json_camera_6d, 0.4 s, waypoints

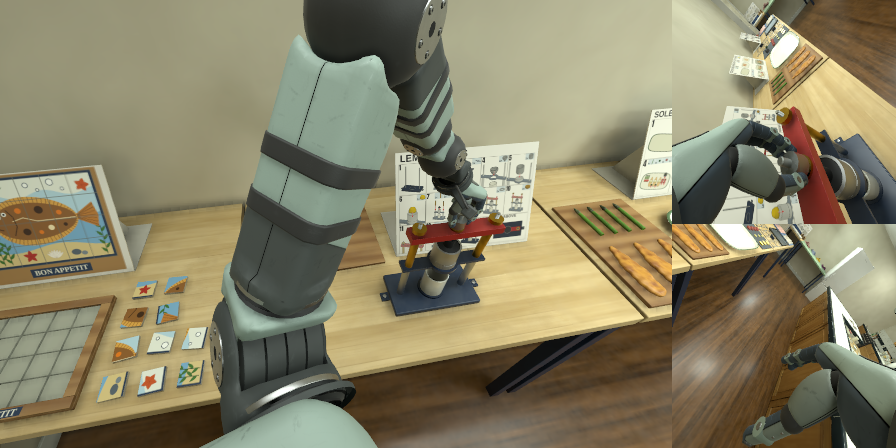R 448 340 187, 0 69 72, 100 0 0, 81, tips 13 -8 103, 20 86 105, 5 88 106, -9 34 55. L 254 -8 600, -1 69 73, -90 31 -30, 21, tips 13 -21 104, 21 -55 106, 5 -54 105, -9 -34 48. Base. Head 65 46. Camera 1553, 0 -69 -72
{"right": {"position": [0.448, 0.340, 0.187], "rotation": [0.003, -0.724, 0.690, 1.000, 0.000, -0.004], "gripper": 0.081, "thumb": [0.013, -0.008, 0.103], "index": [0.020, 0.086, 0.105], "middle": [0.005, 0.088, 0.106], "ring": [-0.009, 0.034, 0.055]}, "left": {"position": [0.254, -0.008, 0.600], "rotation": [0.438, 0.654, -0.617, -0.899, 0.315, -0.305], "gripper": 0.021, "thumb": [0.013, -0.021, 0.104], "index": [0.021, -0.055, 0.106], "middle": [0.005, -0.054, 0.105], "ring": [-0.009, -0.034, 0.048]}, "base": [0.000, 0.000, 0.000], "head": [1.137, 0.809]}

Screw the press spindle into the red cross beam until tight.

{"right": {"position": [0.448, 0.339, 0.187], "rotation": [0.003, -0.724, 0.690, 1.000, 0.000, -0.004], "gripper": 0.081, "thumb": [0.013, -0.008, 0.103], "index": [0.020, 0.088, 0.106], "middle": [0.005, 0.088, 0.105], "ring": [-0.009, 0.033, 0.055]}, "left": {"position": [0.256, -0.008, 0.600], "rotation": [-0.398, 0.667, -0.631, -0.918, -0.291, 0.271], "gripper": 0.006, "thumb": [0.015, -0.041, 0.098], "index": [0.019, -0.044, 0.102], "middle": [0.005, -0.044, 0.101], "ring": [-0.009, -0.035, 0.047]}, "base": [0.000, 0.000, 0.000], "head": [1.137, 0.809]}
